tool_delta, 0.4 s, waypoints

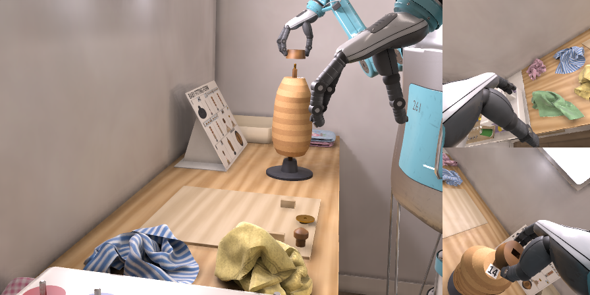R 243 96 1722, 0 100 -1, -100 0 -5, 53, tips 15 11 124, 21 80 125, 4 79 125. L 188 120 693, 0 100 0, 99 0 13, 96, tips 15 12 123, 21 -106 124, 4 -106 125. Base. Camera 1289, 1 24 97, 100 -2 0

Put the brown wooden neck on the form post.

R497499503500498500485t501520497i499487498m500493498 L500500500 B500500500
